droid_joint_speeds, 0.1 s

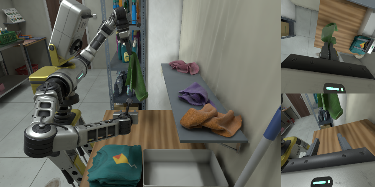R joints 89 74 -105 115 -19 47 -92, 373 -135 1053, 0 95 -31, 100 0 0, 60. L joints 141 34 -95 97 -56 103 66, 369 127 1294, 21 0 -98, 1 -100 0, 4. Torso joints 443. Base. Camera 462 -931 1559, -3 89 -45, 100 3 -1

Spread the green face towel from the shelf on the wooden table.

[0.00, 0.00, 0.00, 0.00, 0.00, 0.00, 0.00, 0.45, 0.00, 0.00, 0.00, 0.00, 0.00, 0.00, 0.00, 0.98, 0.000, 0.000, 0.000, 0.00]
